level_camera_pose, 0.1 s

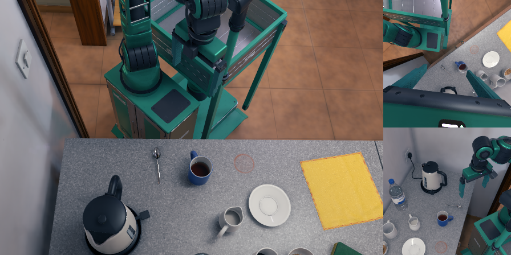R 81 802 569, 0 100 0, 73 0 -68, 128. Camera 1203, 8 89 45, 100 -9 0
R520700392500600500573500432128

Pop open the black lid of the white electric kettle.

hold
